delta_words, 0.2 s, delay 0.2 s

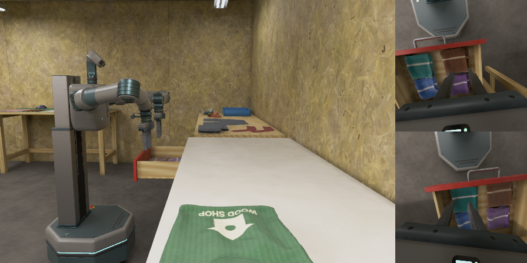R -312 385 1750, 1 100 9, 29 -9 95, 40. L -270 351 1994, 1 100 5, 1 -5 100, 43. Base. Camera 1206, 0 16 99, 100 0 0

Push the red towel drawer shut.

R left 29 up 3 away 30 tipnear 1 cw 17 tipleft 1 close 3 L right 6 up 33 away 86 tipnear 4 open 5 B500500500
